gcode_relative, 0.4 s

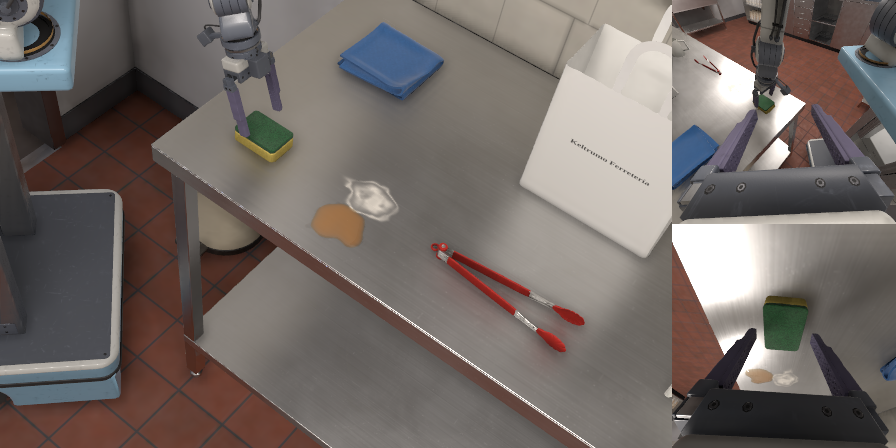R 673 -202 59, 21 -22 -95, 71 70 0, 80. L 602 60 304, -7 -87 -48, -100 4 7, 80. Camera 554 -1338 1195, 15 61 -78, 99 -13 9

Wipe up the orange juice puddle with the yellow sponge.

T1 G91 G1 X5.2 Y-5.5 Z-22.7
